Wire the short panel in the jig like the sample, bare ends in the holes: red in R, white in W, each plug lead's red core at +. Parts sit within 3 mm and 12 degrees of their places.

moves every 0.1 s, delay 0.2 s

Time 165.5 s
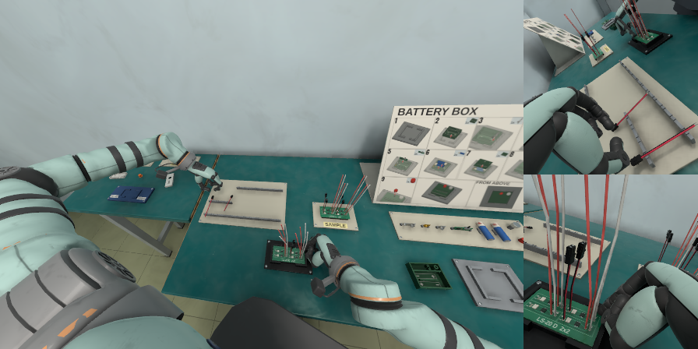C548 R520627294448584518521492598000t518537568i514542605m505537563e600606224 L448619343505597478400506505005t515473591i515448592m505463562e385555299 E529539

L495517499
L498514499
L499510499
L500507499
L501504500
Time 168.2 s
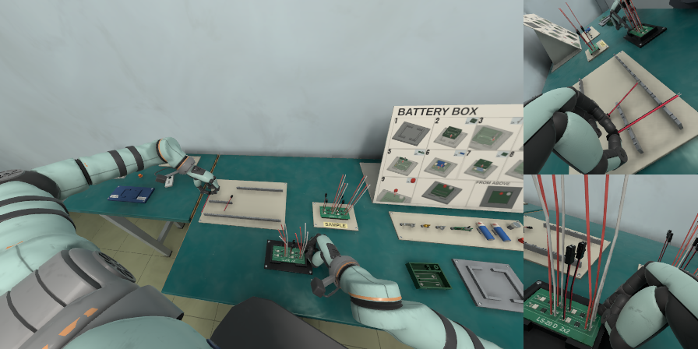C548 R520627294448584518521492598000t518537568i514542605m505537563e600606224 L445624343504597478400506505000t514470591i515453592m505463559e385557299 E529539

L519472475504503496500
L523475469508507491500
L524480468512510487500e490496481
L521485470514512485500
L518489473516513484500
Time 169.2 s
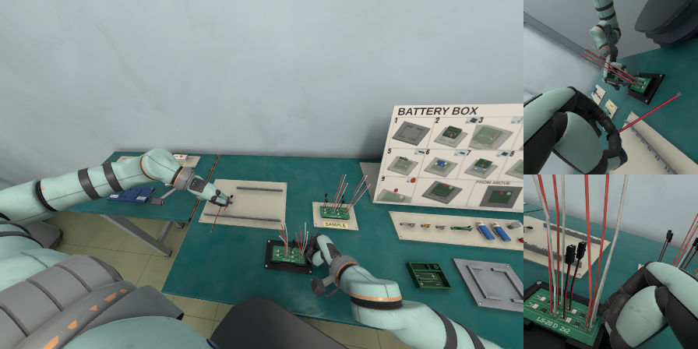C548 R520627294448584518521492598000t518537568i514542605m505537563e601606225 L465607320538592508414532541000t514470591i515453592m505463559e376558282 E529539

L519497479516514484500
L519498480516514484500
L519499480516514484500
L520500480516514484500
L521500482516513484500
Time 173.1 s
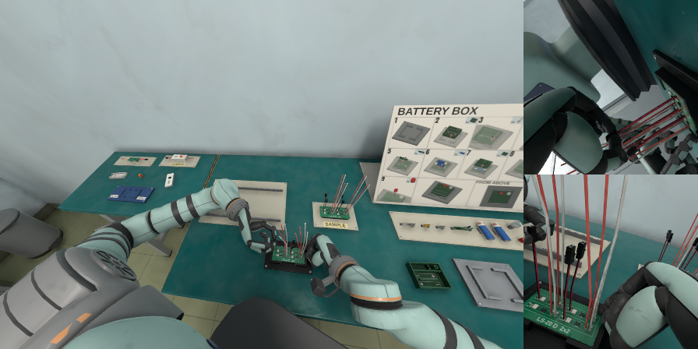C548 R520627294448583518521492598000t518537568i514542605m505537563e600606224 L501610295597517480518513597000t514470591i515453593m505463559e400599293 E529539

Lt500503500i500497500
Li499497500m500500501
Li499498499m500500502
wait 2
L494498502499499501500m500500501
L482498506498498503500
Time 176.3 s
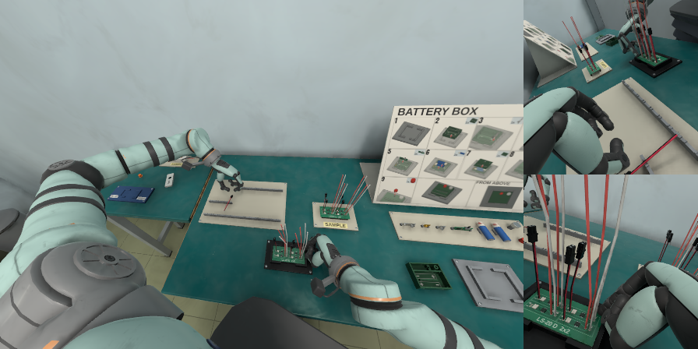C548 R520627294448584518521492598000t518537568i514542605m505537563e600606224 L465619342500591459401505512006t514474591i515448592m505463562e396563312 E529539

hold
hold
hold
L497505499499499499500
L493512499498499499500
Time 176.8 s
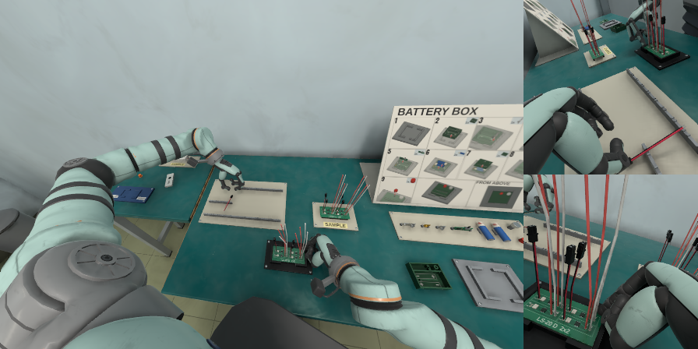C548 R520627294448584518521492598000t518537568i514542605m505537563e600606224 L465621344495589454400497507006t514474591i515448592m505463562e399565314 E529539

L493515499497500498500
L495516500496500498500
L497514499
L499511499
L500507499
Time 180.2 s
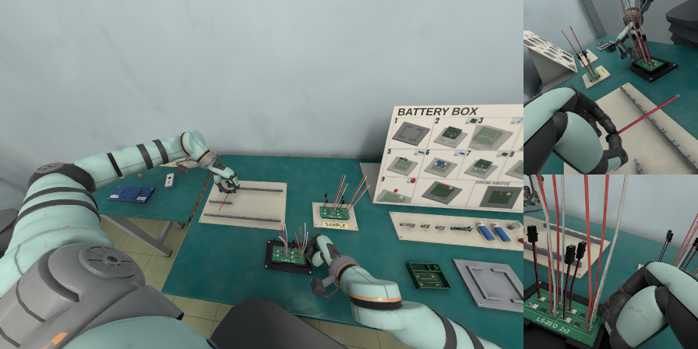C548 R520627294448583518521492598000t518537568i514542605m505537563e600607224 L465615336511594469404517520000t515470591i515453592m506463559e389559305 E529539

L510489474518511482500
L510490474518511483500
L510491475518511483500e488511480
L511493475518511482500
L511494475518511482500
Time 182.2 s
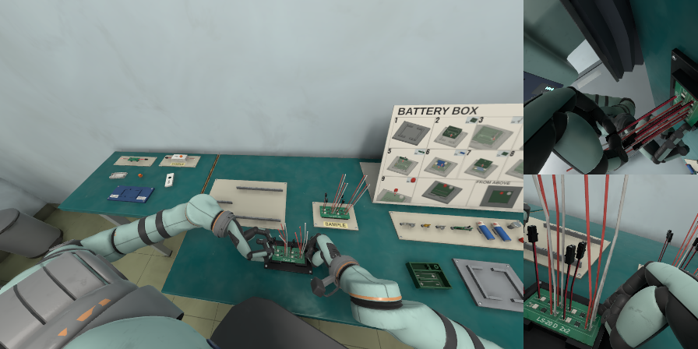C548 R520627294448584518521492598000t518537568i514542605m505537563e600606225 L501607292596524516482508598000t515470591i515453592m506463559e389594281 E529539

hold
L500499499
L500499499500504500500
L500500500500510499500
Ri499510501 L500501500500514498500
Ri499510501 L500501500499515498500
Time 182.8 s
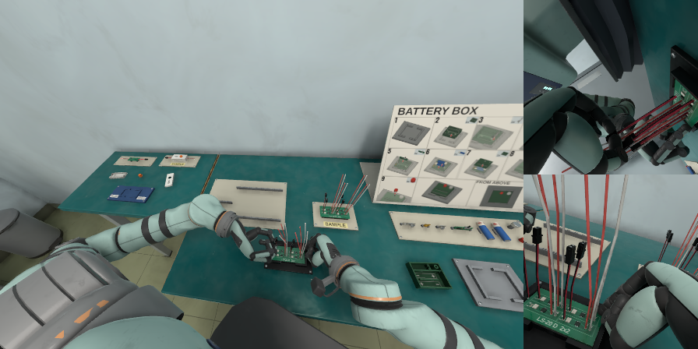C548 R520627294448583518521492598000t518537568i514542605m505537563e600606225 L501607292596525514484508598000t515470591i515453592m506463559e390595282 E529539

Ri499510501 L500501500499515499500
L500500500500515499500
L500500500500512499500
hold
L500500499
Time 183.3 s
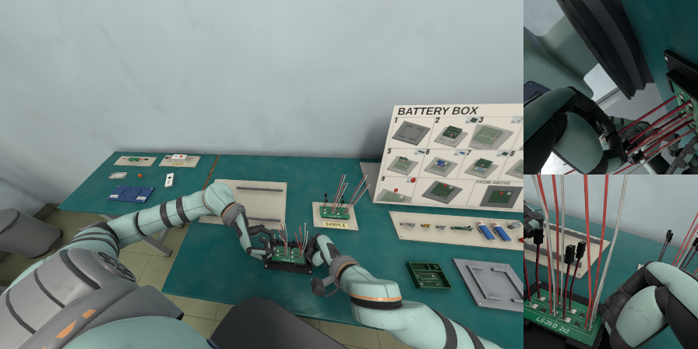C548 R520627294448584518521492598000t518537568i514542605m505537563e600606224 L501608292597521486512509599000t515470591i515453592m506463559e396595293 E529539

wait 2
Ri498511501
Ri498511501
Ri498511501 L500500499
Ri498511501 L500501499
L500502500
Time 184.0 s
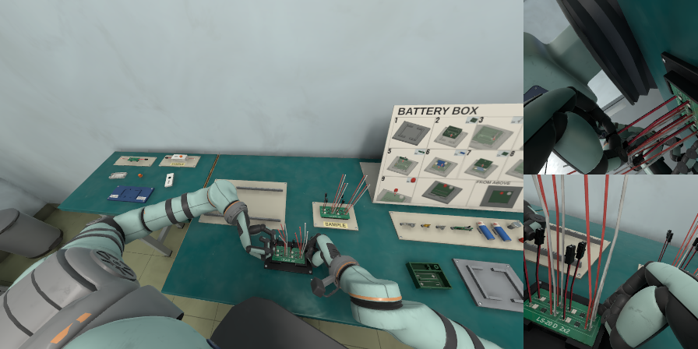C548 R520627294448583518521492598000t518537568i514542605m505537563e600606224 L501609291596521482517510598000t515470591i515453592m506463559e398595294 E529539

L501502500
Ri498511501 L501501499
Ri498511501 L500500499
hold
Ri498511501
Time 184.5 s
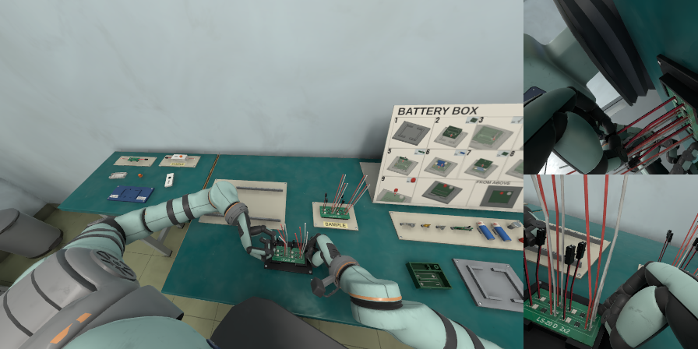C548 R520627294448583518521492598000t518537568i514542605m505537563e600606224 L501610291596521482517510598000t514470590i515453592m506463559e398596294 E529539

Ri498511501
Li500501500
Ri498511501 Lt501500500i500501500
Lt500501500i500499500
Lt500502500i500498500
Lt500503500i500497500
Ri498511501 Lt500503500i500497500
Ri498511501 Lt500502500i499496500m500500501
Ri498511501 Lm500500502
Ri498511501 Lm500500503
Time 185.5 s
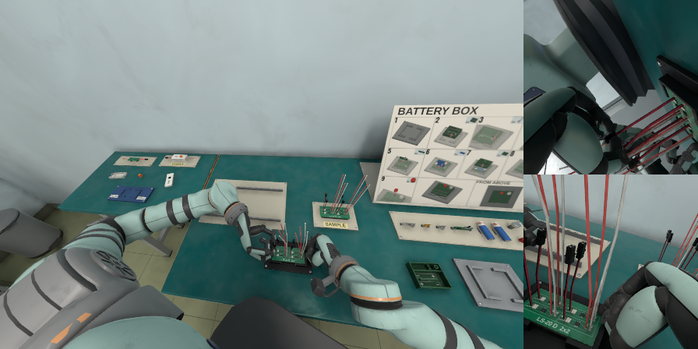C548 R520627294448583518521492598000t518537568i514542605m505537563e600606224 L501610291596521482517510598003t514473591i515450592m506463559e398595294 E529539

Ri498511501 Li500500499m500500502
L495499500t500499500
L487498502
Ri498511501 L478496504
R500499500i498511501 L471493505
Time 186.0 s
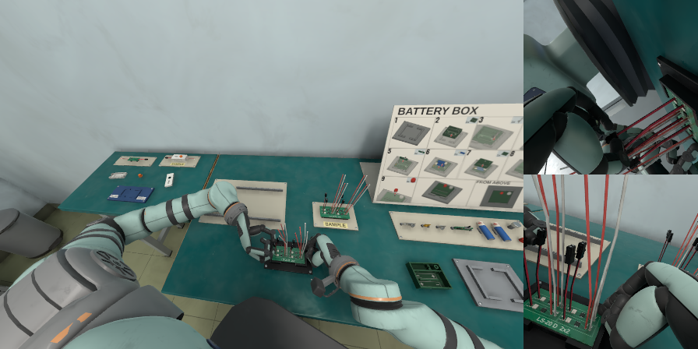C548 R520627294448583518521492598000t518537568i514542605m505537563e600606224 L499610292596521482517509598005t514474591i515448591m506463562e396594293 E529539

R501498500i498511501 L468489505
R502497500i498510501 L469484505e481477490
R503495500i498510501 L473482504
R504493500 L479483503
R508488498i500498499 L485485502
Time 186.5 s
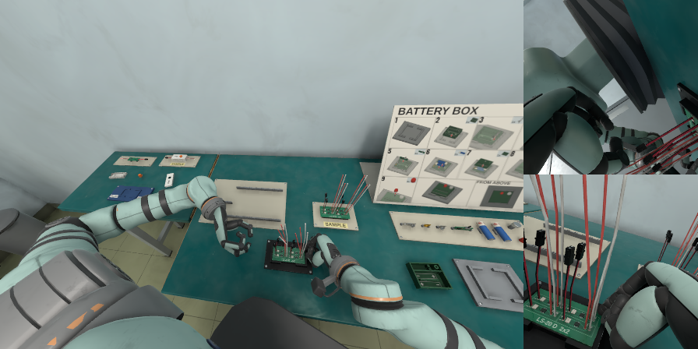C548 R520626294448584517521493598000t518537568i514543605m505537563e601606224 L485606294596521482516509598005t514473591i515448591m506463562e386584289 E529539

R513481495i501494498 L490488501
R517477493i501494498 L494492500
R520477493
R519480493e520480495
R516484493i500501501
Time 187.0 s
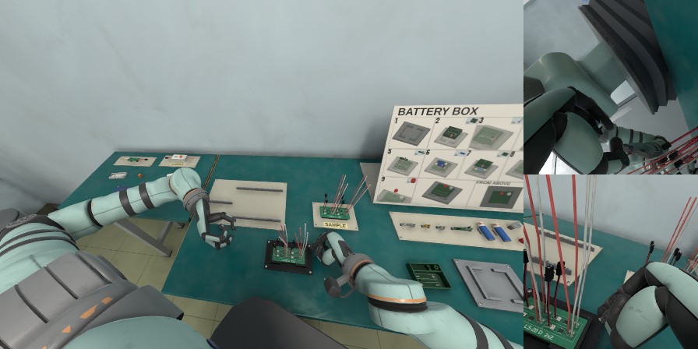C548 R526619293448584518521492598000t518537568i515539604m505537563e606602223 L476599296596521482516510598005t514473591i515448591m506463562e382576286 E529539

R513488494
R509491495
R506494497i500501500
hold
hold
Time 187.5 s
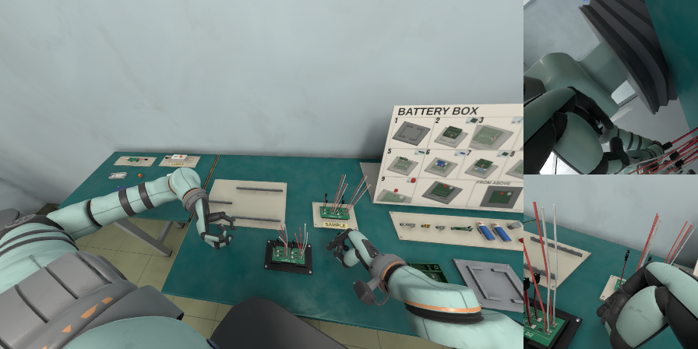C548 R534611290448584518521492598000t518537568i515539604m505537563e614593220 L476599296596521482517510598005t514473591i515448591m506463562e381576286 E529539

Ri500499500
hold
Ri500499500
Ri500501500
hold
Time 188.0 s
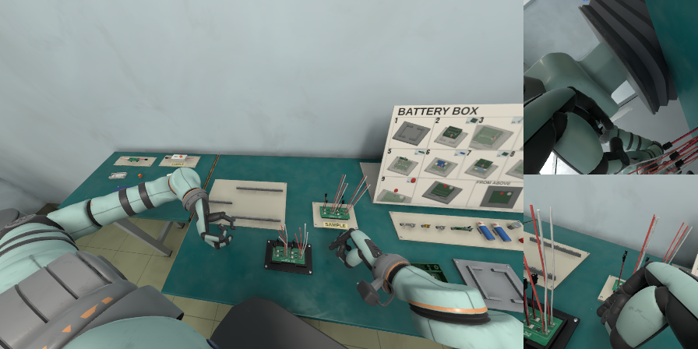C548 R534611290448584518521492598000t518537568i515539604m505537563e614593220 L476599296596521482517510598005t514473591i515448591m506463562e381576286 E529539

hold
Ri500501501
Ri500501500
hold
Ri499502501
Ri499500500
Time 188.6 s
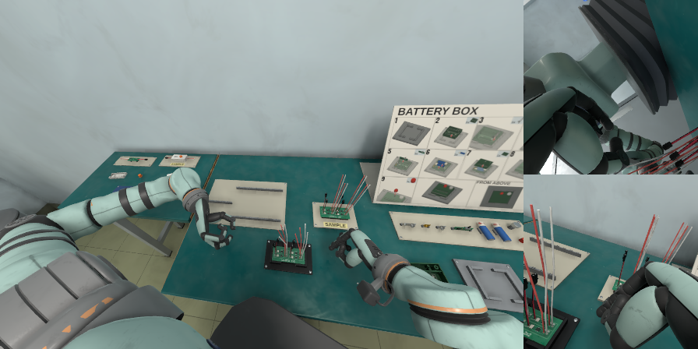C548 R534611290448584518521492598000t518537568i515539604m505537563e614593220 L476599296596521482517510598005t514473591i515448591m506463562e381576286 E529539

Ri500499500
Ri500500501
hold
hold
hold
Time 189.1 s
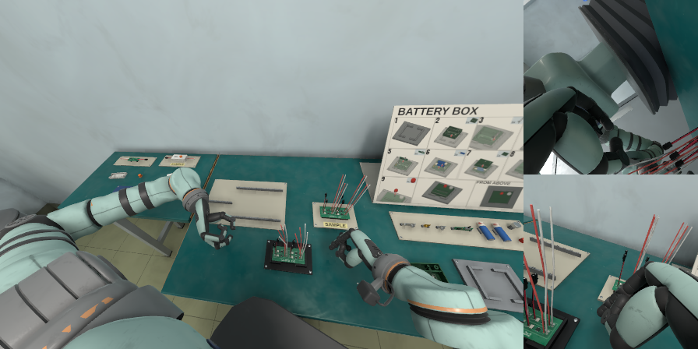C548 R534611290448584518521492598000t518537568i515539604m505537563e614593220 L476599296596521482517510598005t514473591i515448591m506463562e381576286 E529539

done
